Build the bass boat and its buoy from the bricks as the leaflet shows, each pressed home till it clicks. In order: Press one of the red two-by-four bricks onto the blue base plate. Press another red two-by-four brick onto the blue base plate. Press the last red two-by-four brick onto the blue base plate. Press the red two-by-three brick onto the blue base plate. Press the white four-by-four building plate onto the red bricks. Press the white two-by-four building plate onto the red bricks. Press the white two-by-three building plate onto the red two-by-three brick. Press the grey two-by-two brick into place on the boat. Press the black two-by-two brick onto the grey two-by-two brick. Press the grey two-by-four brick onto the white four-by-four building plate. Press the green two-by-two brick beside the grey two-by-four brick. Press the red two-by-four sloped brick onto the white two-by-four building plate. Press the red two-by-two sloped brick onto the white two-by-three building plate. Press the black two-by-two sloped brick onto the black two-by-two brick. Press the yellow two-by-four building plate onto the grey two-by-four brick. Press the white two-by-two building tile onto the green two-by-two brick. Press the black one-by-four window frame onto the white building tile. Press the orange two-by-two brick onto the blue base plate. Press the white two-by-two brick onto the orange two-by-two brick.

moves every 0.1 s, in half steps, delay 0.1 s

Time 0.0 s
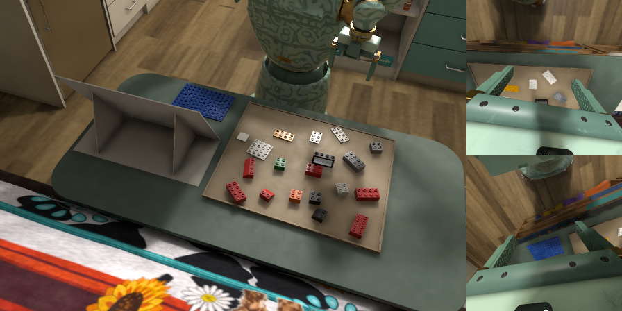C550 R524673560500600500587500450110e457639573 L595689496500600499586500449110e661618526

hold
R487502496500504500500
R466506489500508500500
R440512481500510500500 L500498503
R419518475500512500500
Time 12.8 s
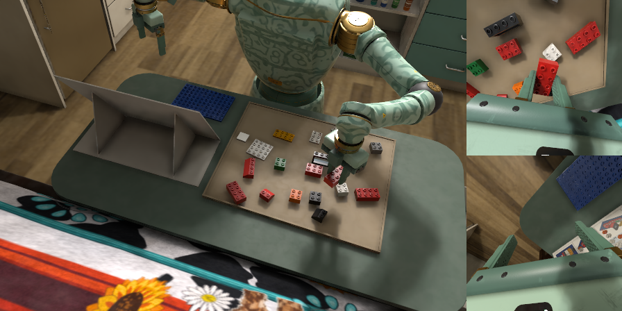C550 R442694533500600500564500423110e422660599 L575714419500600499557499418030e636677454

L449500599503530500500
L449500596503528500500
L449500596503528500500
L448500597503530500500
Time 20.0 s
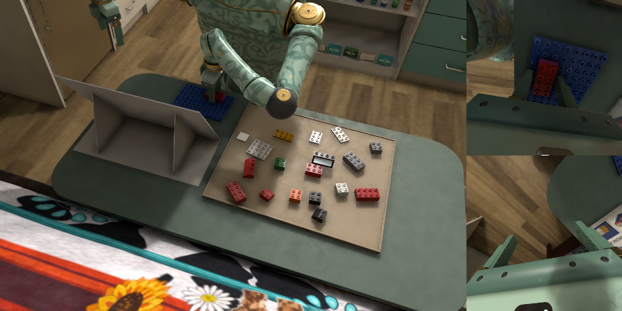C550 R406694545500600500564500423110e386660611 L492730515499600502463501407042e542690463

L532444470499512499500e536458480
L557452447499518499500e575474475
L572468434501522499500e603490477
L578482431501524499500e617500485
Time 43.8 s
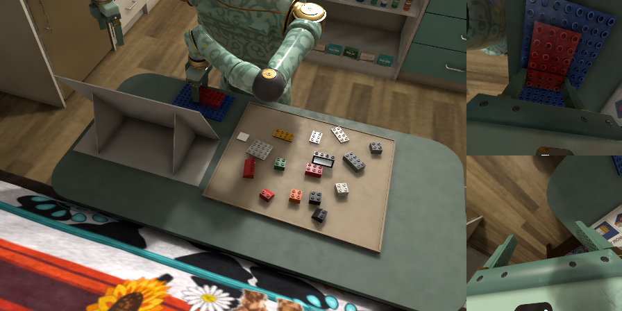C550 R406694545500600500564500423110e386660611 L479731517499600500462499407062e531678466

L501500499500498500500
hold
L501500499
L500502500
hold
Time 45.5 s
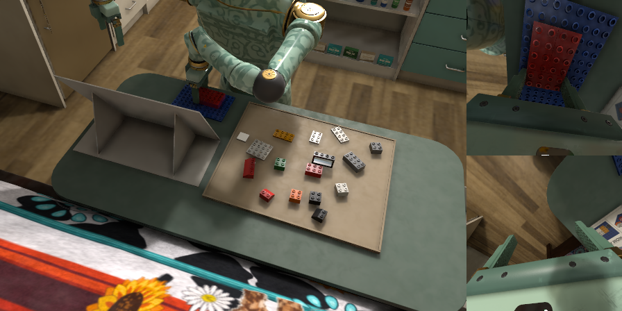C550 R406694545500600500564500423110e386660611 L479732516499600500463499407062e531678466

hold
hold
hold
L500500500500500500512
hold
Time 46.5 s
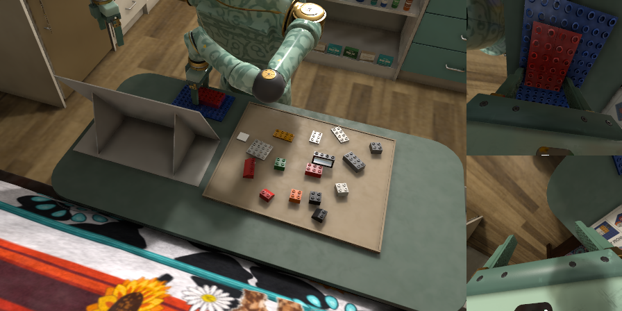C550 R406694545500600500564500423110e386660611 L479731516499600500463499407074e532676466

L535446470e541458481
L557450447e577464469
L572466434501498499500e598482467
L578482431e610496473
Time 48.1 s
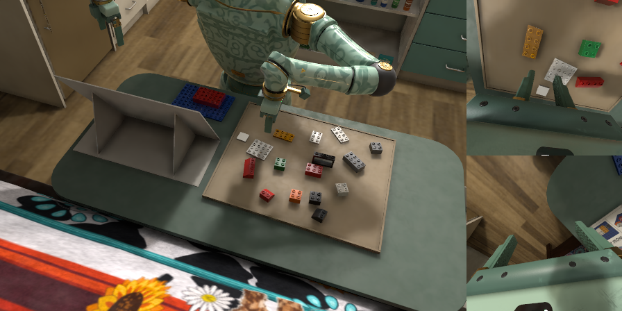C550 R406694545500600500564500423110e386660611 L540716460499600500468500405035e613673472

L579496426
L581496425500498500500
L579502426500498500500
L574508432499498499500
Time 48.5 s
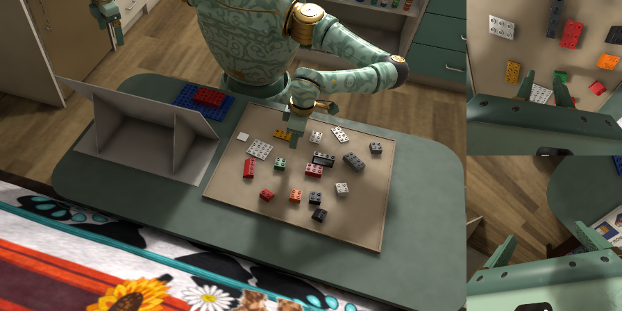C550 R406694545500600500564500423110e386660611 L557716444499600501469500405035e621673479

L557514447499498499500
L538520467499498499500
L519514483499498499500
hold
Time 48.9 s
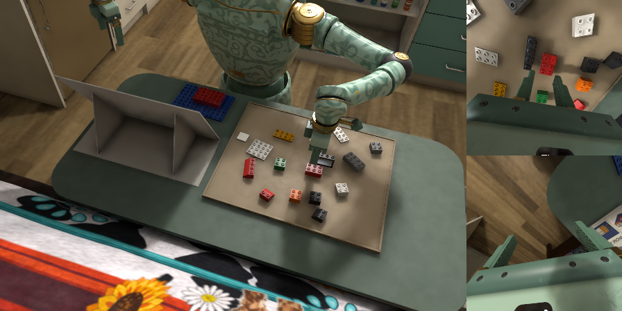C550 R406694545500600500564500423110e386660611 L568719434499600500471500404035e623674481

L500500500
hold
hold
hold
L506498506500500500465
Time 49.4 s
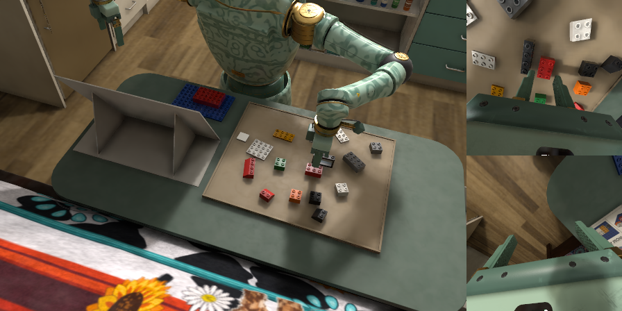C550 R406694545500600500564500423110e386660611 L569719434500600500471500404035e623674481

L510498507
L509500506
L504502501
L501512501
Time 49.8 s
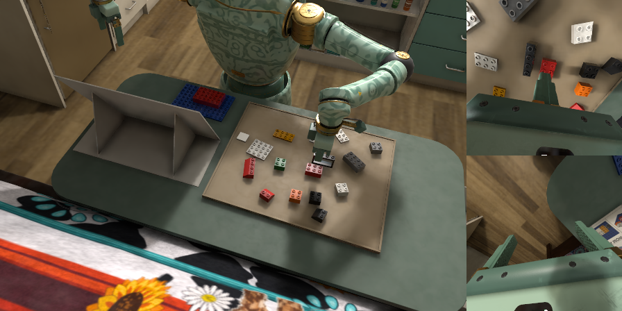C550 R406694545500600500564500423110e386660611 L570720435500600500471500404000e624674482

L501524501
L501532501
L500532500
L499524501
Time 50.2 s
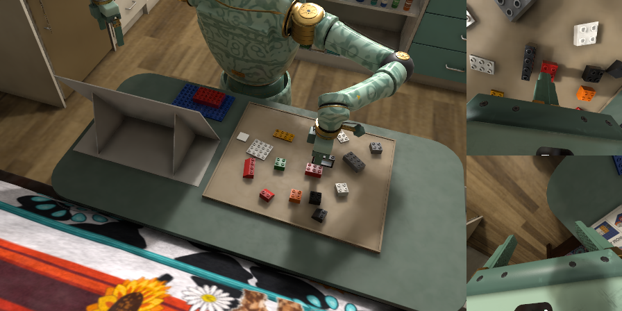C550 R406694545500600500564500423110e386660611 L570725435500600500471500404000e624675483

L499514501
L496508496
L490506490
L486506486
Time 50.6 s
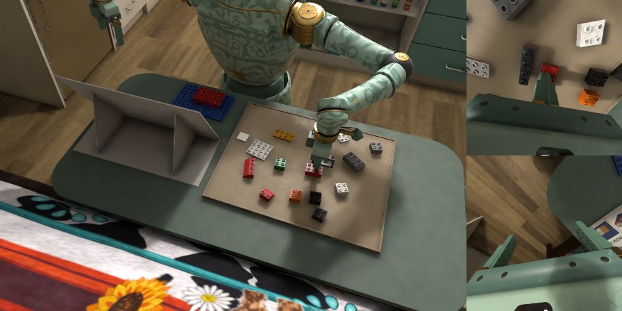C550 R406694546500600500564500423110e386660611 L570727434500600500471500404000e623675482

L486506486
L486506486
L484506485
L484506485
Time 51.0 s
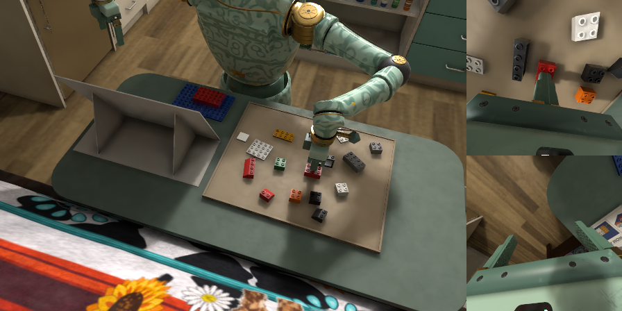C550 R406694546500600500564500423110e386660611 L567727432500600500471500404000e620676479

L487504488
L491496492
L496488496
L500486500
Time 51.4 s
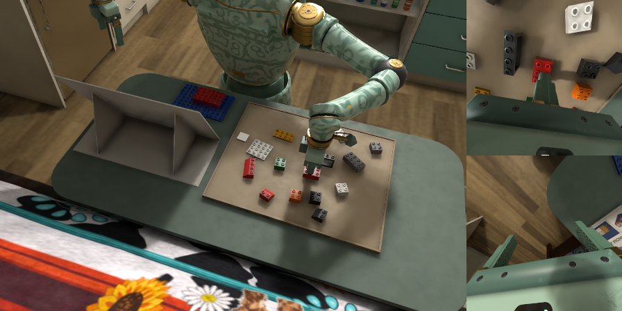C550 R406694545500600500564500423110e386660611 L564727429500600501471501404000e618677477

hold
hold
hold
L501480501
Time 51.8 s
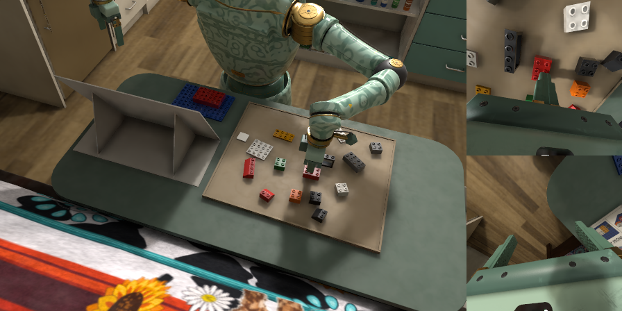C550 R406694545500600500564500423110e386660611 L564726429500600500471500404000e619676477

L503462503500500500540
L507468507500498500540
L510488510500498500526
L509510508
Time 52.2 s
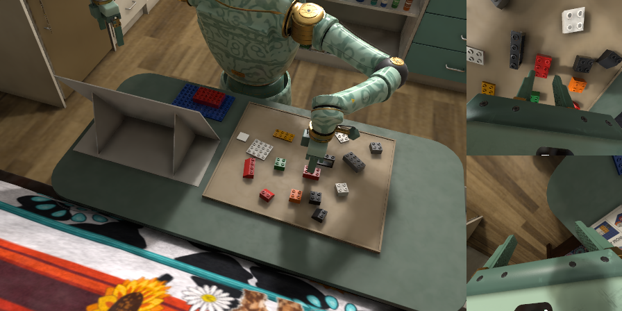C550 R406694545500600500564500423110e386660611 L566720430500600500472500404045e620675478

L503524506
L501520501
hold
hold
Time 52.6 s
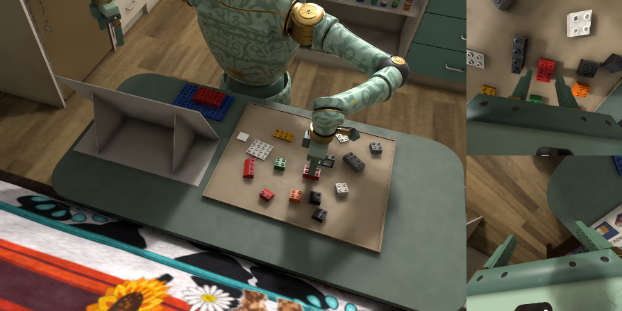C550 R406694545500600500564500423110e386660611 L566724431500600500472500404044e620676479

hold
L500510500
L500522500
L503528500500498500500
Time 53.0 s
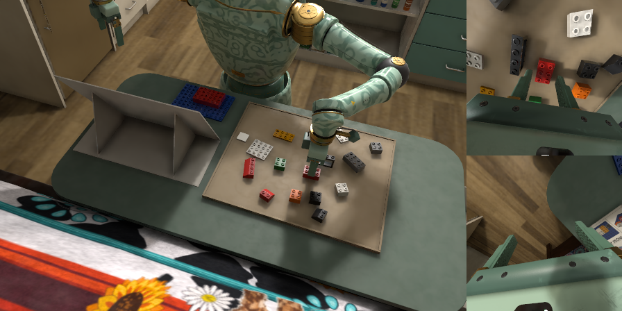C550 R406694545500600500564500423110e386660611 L566726431500600500472500404044e620676479

L501528501
L501522501
L500514500
L500506500
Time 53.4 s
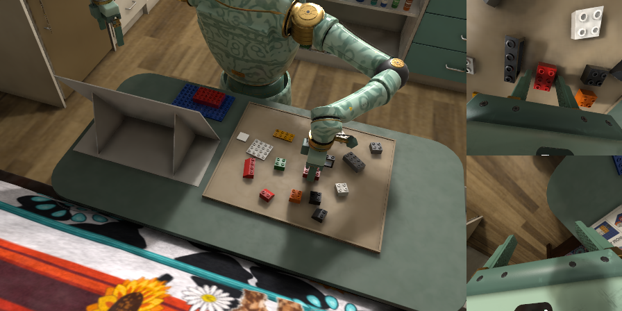C550 R406694545500600500564500423110e386660611 L566731431500600500473500404044e620677479

hold
hold
L501500501500500500460
L501500501500500500460
L500498500500500500464
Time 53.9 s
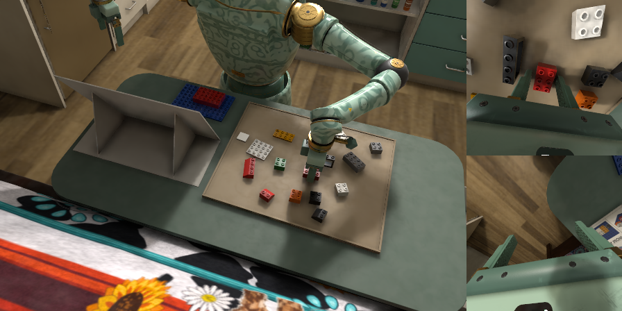C550 R406694545500600500564500423110e386660611 L566732431500600500473500404030e620677479

L500498500
hold
hold
L497472506
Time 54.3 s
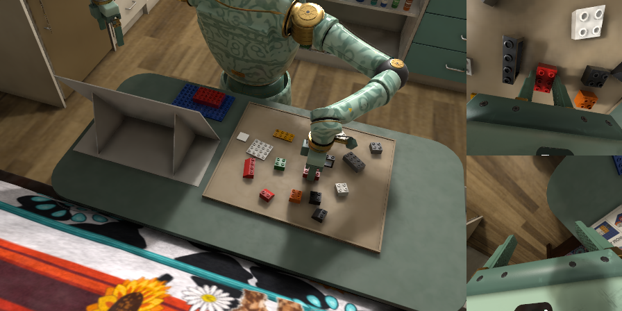C550 R406694545500600500564500423110e386660611 L566732431500600500473500404030e620677479

L490444510
L471430527500502500500
L451432548
L437452562500502500500
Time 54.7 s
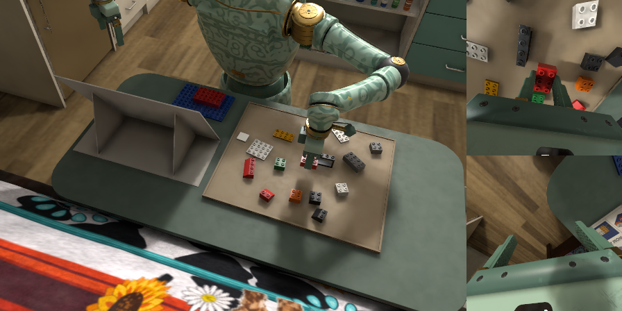C550 R406694545500600500564500423110e386660611 L560718436499600500472500404030e619675478

L426476571501502499500
L422492575501504499500
L419498578e458492468
L419502578501502501500
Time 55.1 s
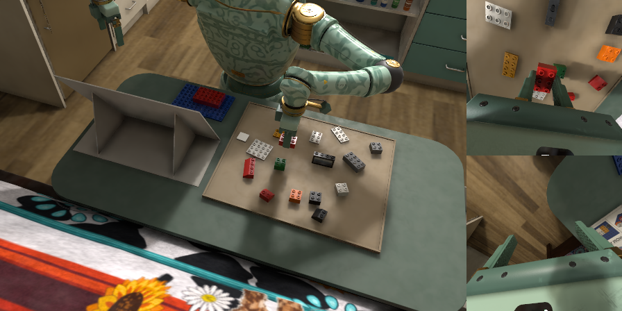C550 R406694545500600500564500423110e386660611 L544715452500600499470499405030e612674472

L421502576501502501500
L419504578
L421502576500502500500
L421502576
